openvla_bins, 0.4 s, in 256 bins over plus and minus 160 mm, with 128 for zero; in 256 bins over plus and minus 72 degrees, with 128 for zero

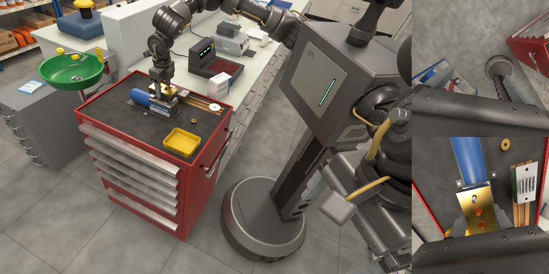R -179 -192 956, -9 69 71, 44 -61 65, 54. L 186 139 340, -10 69 72, -21 -72 66, 110. Camera 1576, 10 -69 -72

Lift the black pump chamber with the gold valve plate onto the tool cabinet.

131 107 106 128 128 128 102 128 128 128 128 128 128 255
